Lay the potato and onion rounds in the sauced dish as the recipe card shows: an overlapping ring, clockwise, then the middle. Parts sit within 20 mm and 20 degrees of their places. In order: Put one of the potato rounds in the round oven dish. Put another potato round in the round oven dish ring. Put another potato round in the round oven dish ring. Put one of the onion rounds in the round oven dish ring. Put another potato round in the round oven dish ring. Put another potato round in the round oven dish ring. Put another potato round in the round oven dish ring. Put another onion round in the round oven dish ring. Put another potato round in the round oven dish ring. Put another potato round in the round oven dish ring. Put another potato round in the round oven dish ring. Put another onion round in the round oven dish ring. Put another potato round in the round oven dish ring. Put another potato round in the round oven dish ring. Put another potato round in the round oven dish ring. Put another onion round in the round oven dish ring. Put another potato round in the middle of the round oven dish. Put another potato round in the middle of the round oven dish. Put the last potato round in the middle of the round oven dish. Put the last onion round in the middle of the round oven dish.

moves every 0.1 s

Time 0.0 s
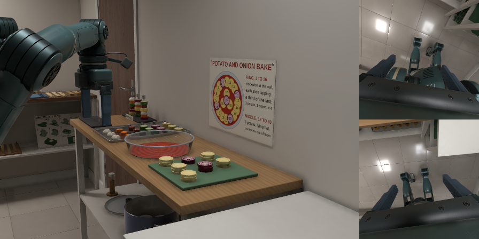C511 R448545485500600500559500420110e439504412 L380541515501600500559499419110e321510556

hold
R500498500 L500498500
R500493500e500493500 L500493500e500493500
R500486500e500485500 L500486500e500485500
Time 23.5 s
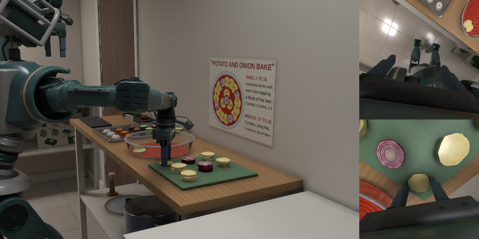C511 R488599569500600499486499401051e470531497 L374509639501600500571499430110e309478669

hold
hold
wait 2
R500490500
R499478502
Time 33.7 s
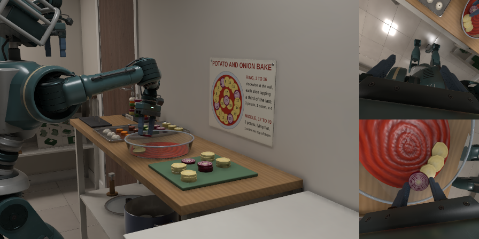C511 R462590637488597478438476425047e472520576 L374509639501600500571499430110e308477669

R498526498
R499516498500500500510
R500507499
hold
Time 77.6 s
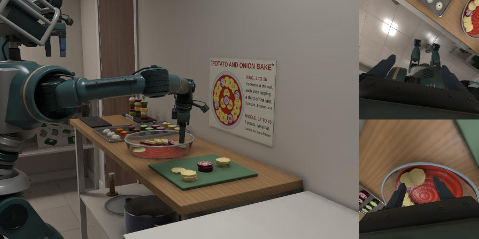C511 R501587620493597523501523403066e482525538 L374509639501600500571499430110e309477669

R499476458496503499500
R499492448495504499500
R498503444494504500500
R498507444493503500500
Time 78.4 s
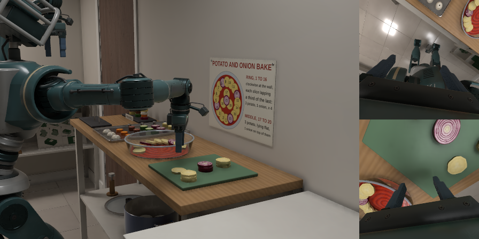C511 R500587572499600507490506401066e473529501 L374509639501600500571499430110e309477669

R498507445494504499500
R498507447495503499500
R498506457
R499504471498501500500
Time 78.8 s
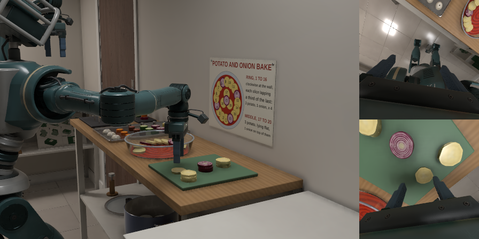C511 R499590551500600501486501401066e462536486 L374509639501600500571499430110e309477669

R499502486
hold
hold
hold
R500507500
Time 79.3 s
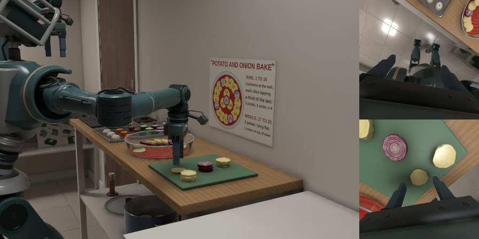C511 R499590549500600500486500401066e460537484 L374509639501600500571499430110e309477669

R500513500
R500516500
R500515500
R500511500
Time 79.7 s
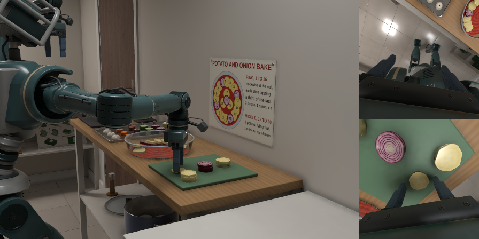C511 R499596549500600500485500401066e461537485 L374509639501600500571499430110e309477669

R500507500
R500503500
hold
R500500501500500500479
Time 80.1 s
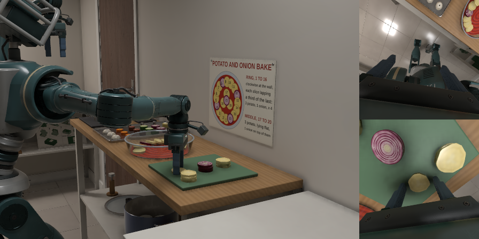C511 R499598549500600500485500401066e461537485 L374509639501600500571499430110e309477669

hold
R500500500
hold
hold
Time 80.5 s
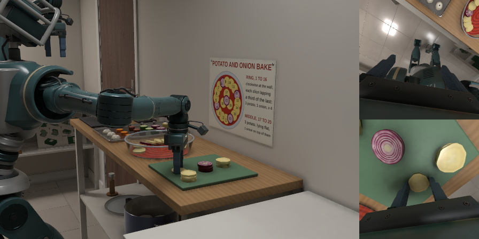C511 R499598549500600500485500401048e461537485 L374509639501600500571499430110e309477669

hold
hold
hold
R500490503
R500481508
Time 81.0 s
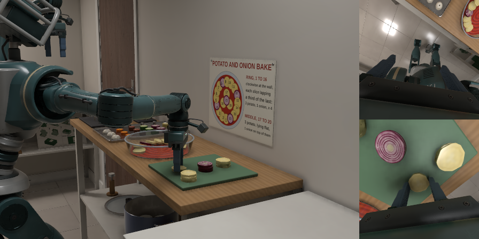C511 R499595550500600500485500401047e461537485 L374509639501600500571499430110e309477669

R501476524501501500500
R501475540503502500500
R501479549505503500500
R501485552507504499500e520483530
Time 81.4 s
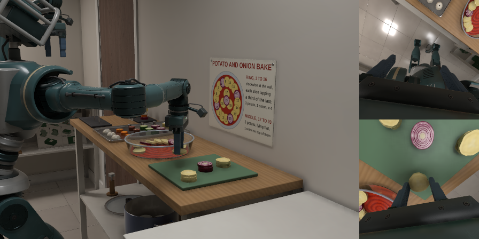C511 R499586568500600506482506402047e468533494 L374509639501600500571499430110e309477669

R501491553507505499500e518481530
R502493554507505500500
R501495555507504500500
R501497555507504500500
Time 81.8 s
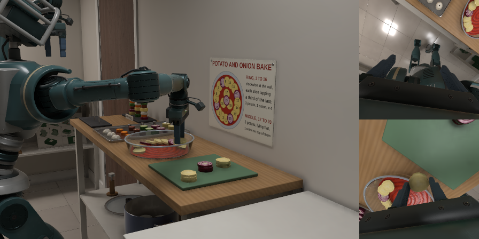C511 R499583592501599516475516404047e476525509 L374509639501600500571499430110e308477669

R501498554507504499500
R501499552507503499500
R500499541505502500500
R500499527
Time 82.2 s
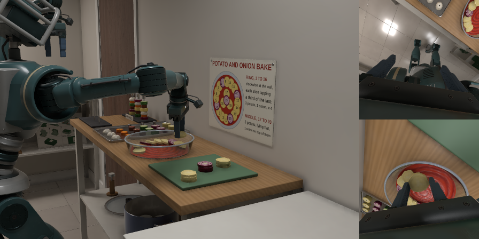C511 R499582613502597523471523407047e481523525 L374509639501600500571499430110e309477669

R501500513e501495512
hold
R500499500501500500500
hold
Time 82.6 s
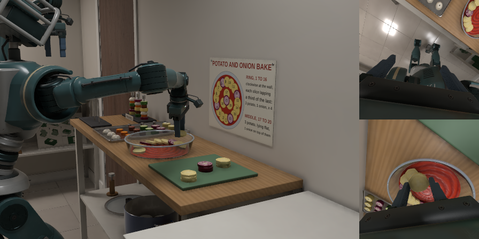C511 R499582615502597524471524407047e481522529 L374509639501600500571499430110e309478669

R500502500
R501509501
R501517502
R500527503500500499500
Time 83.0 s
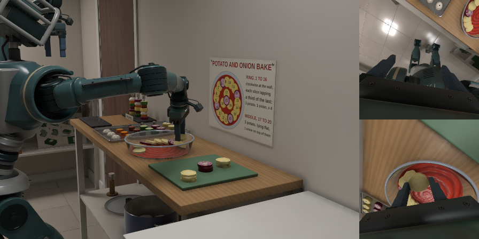C511 R500588615502597524471524407047e481523529 L374509639501600500571499430110e309477669

R500533503
R500526503
R501516502501500500510
hold
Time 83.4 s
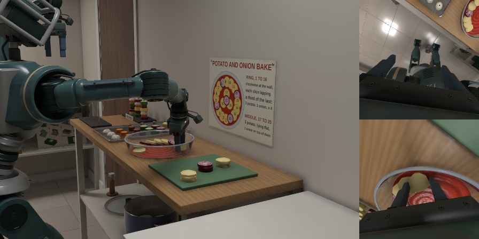C511 R500598617502597525471525407053e482527531 L374509639501600500571499430110e309477669

R500502499
R500500500
hold
hold
hold
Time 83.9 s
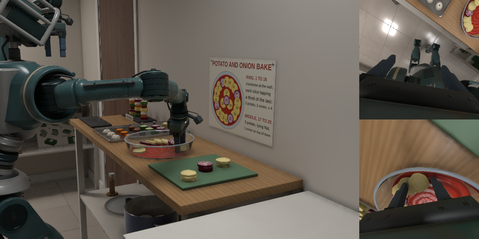C511 R500598616502597525471525408057e482528531 L374509639501600500571499430110e309478669

R500490499
R500479496499500500509
R501467490498501500500
R504461482498502501500
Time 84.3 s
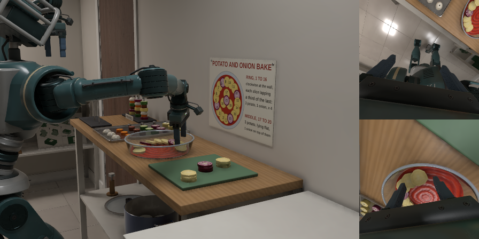C511 R500587613503597523470523407066e481525529 L374509639501600500571499430110e309478669

R508465470496503501500e494488478
R512474460494503502500e493491475
R515484454494503502500
R517494451494504501500
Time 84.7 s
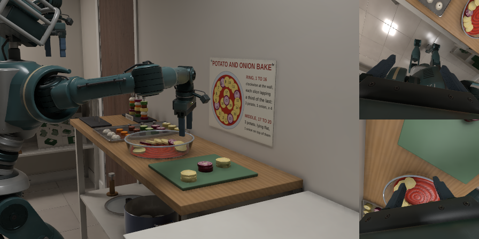C511 R506577595502599516465515408066e479522518 L374509639501600500571499430110e309477669

R517500451494504501500
R517504451493504502500
R517508451493504501500
R517512452494504501500
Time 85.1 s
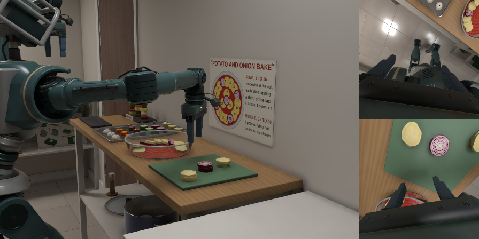C511 R514579573501600506459506409066e475526507 L374509639501600500571499430110e309477669

R516516453494504501500
R515518456494503501500
R512515466
R508511478498501500500
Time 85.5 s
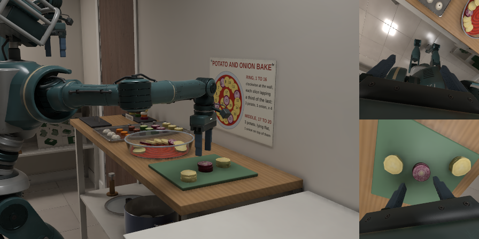C511 R520586556500600500456500410066e472530499 L374509639501600500571499430110e309477669

R504506490
R501502497
hold
hold
R500507501501500500500
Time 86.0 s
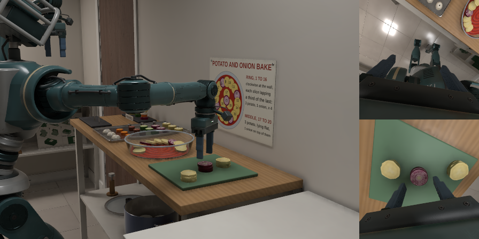C511 R521587554500600499455499410066e471530499 L374509639501600500571499430110e309477669

R500514501
R500517500
R500515500
R500509500500500499500
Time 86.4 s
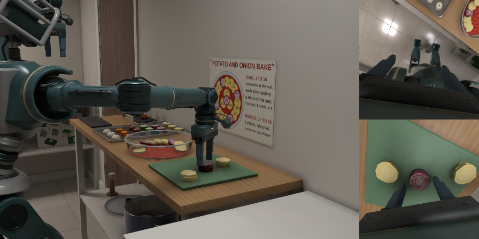C511 R521593555500600500456500410066e471532499 L374509639501600500571499430110e309477669

hold
hold
R500500500500500500479
hold
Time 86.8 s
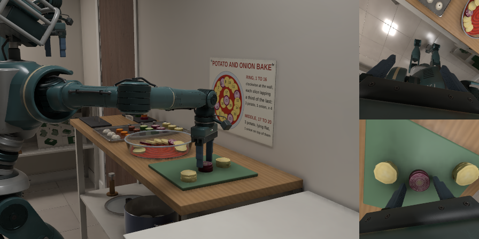C511 R521594555500600500455500410061e471532498 L374509639501600500571499430110e309477669

hold
hold
hold
hold
hold
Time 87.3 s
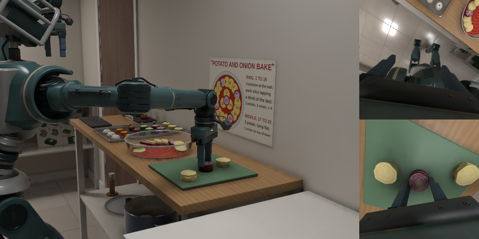C511 R521594555500600500455500410047e471532498 L374509639501600500571499430110e309477669

hold
R499493503
R496486509501500500500e500494502
R490484522502501499500
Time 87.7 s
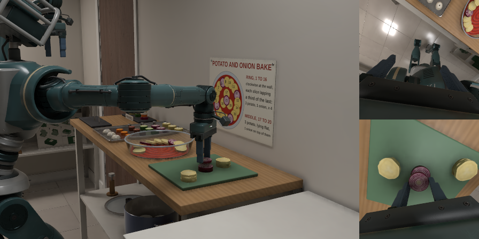C511 R520591558501600501455501411047e471531499 L374509639501600500571499430110e309478669

R484485534503503499500
R480488541504505498500
R479491543506506497500
R479493543506507497500
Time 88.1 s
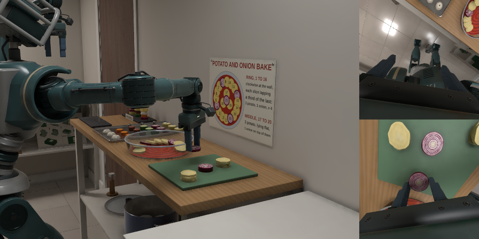C511 R510586576505600508449509415047e474528503 L374509639501600500571499430110e309478669

R480494543507507498500e507492516
R480494544507506498500e507490518
R480494544507506497500e507491519
R479495543507506498500e507492521
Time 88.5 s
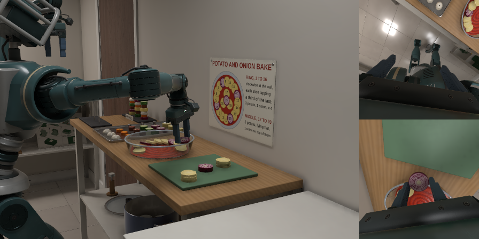C511 R501583595510598517441520422047e477524511 L374509639501600500571499430110e309477669

R481496541506506499500
R485497531504504499500
R490497520
R495499510
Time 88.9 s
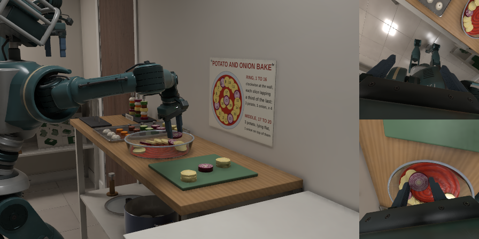C511 R495582607511597522438524426047e479522520 L374509639501600500571499430110e309477669

R499500503
hold
hold
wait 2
R500509500
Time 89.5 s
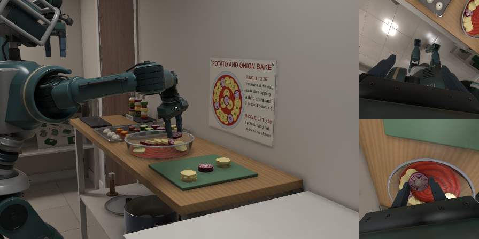C511 R495582607511597522438524426047e479522521 L374509639501600500571499430110e309477669

R501519501
R502529503
R502534504500500499500
R502527503
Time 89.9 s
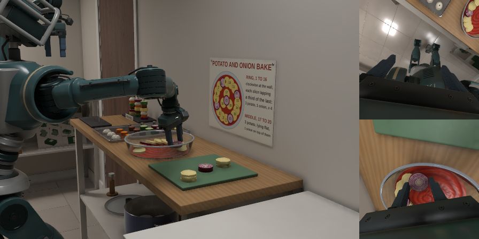C511 R495593609512597521438524425047e481525523 L374509639501600500571499430110e309477669

R501516501500500500510
R500507500
hold
hold
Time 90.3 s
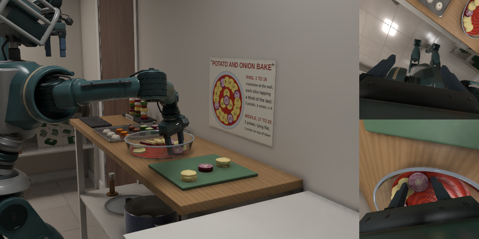C511 R496598609512597521438524425057e481527524 L374509639501600500571499430110e309477669

hold
hold
R500491499
R500480497500500500509e498492495
R502468493500501500500e496488490
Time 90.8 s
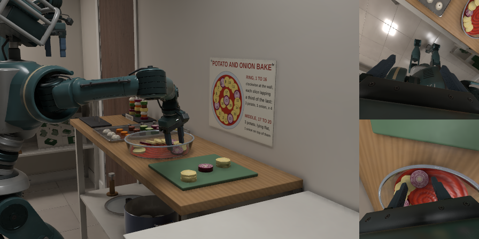C511 R496592608512597521438524426063e481525523 L374509639501600500571499430110e309477669

R506461487499502501500e495488487
R515464478497503503500
R524473470495504504500
R530484466495504504500
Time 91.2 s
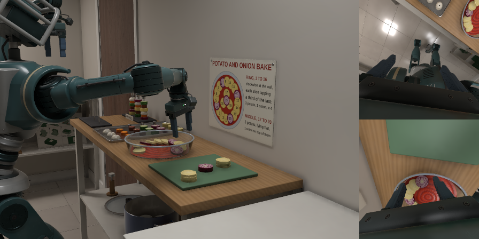C511 R504578597509598516433518428066e478522517 L374509639501600500571499430110e309477669

R534493465495504504500
R535500464495505503500
R535505464495505503500
R535509465495504503500
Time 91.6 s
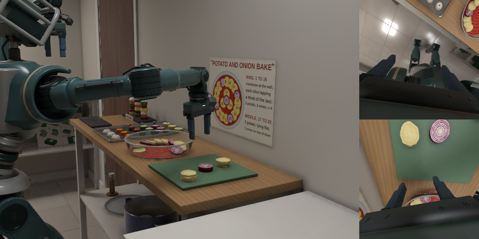C511 R520578582504600509428509432066e477524513 L374509639501600500571499430110e308477669

R534512466494504503500e501500504
R533516467494504502500
R531517469496504502500
R524516476497503501500
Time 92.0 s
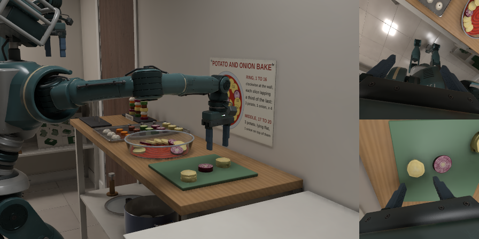C511 R534585567500600501423501436066e479525516 L374509639501600500571499430110e309478669

R516511485
R508505493
hold
hold
hold
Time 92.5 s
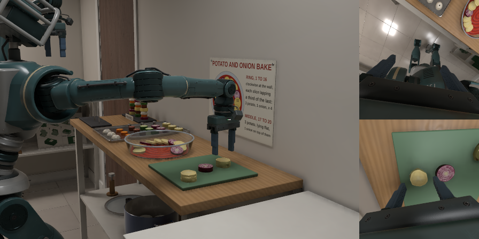C511 R537587565501600500423501436066e479526517 L374509639501600500571499430110e309478669

R500508501
R500515502
R500517502500500501500
R500515502
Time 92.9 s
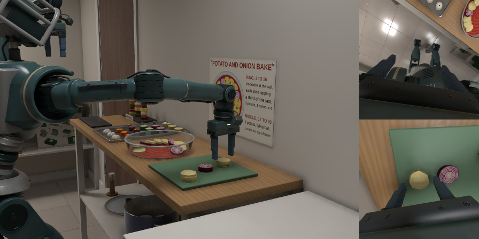C511 R537593565500600500423500436066e479528518 L374509639501600500571499430110e309478669

R500509501
hold
hold
R500500500500500500479
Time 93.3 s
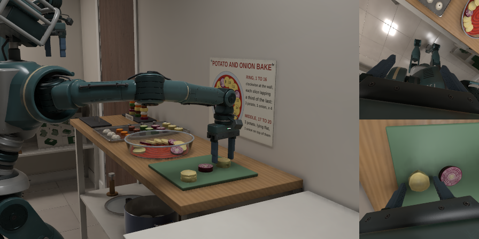C511 R537595566500600500423500436066e480529518 L374509639501600500571499430110e309478669

hold
hold
hold
hold
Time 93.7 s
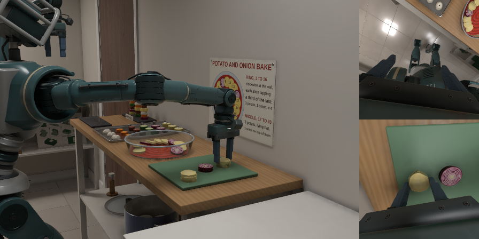C511 R537595566500600500423500436048e480529518 L374509639501600500571499430110e309478669

hold
hold
hold
R497492503
R491485507
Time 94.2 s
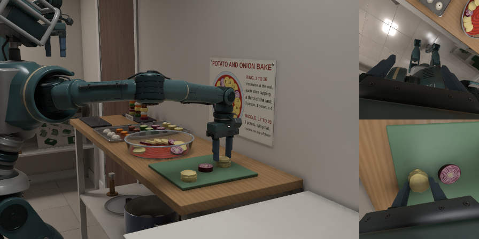C511 R536593567500600500423500436047e480528518 L374509639501600500571499430110e309478669

R479484516501501498500
R468486524502503497500
R462489528503505496500e495492488
R461491531504506496500
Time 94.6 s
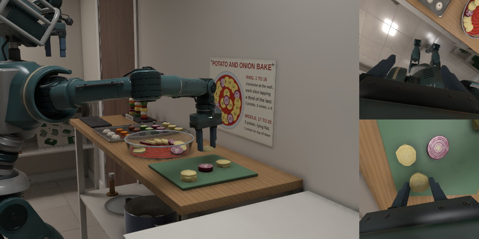C511 R522587577505600504420507440047e478525513 L374509639501600500571499430110e309478669

R461493531505506495500
R461494530505506495500
R461494530505506495500
R461495531505506496500
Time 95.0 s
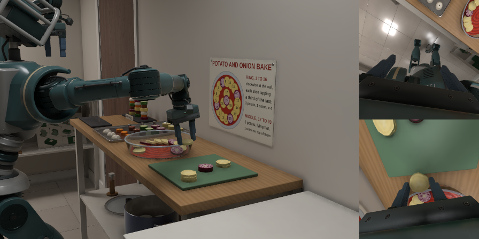C511 R504584590514598511416518449047e477524512 L374509639501600500571499430110e309478669

R460495531505505496500
R462496529504505496500e504491515
R471497522503503498500e503490514
R481498515502501499500
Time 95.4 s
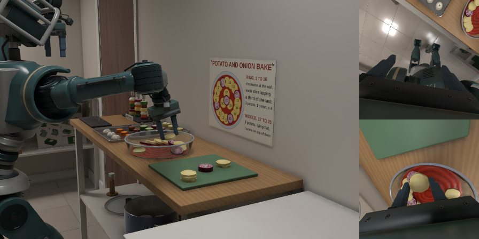C511 R489582601519597515414524455047e478521518 L374509639501600500571499430110e309477669

R491499507
R497500502
R500501500500500501500
hold
